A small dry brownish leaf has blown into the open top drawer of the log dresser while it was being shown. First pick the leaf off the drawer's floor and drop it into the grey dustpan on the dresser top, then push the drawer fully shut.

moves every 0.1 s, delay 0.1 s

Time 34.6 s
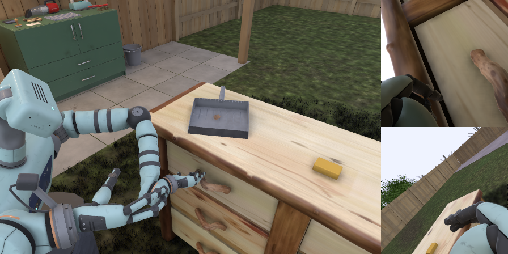C535 R475585330542506591591505458081t513490603i518589604m503590605e407631253 L498680430519534592402515514060t513511603i513412604m505464562e447633457

hold
hold
hold
hold
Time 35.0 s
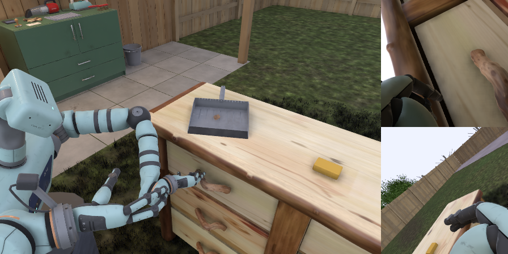C535 R475585330542506591591505458081t513490603i518589604m503590605e407631253 L498680430519534592402515514060t513511603i513412604m505464562e447633457

hold
hold
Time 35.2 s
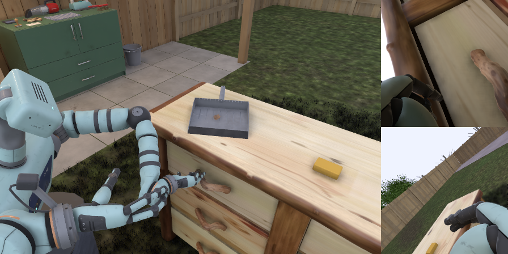C535 R475585330542506591591505458081t513490603i518589604m503590605e407631253 L498680430519534592402515514060t513511603i513412604m505464562e447633457

hold
hold
hold
hold
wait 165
done
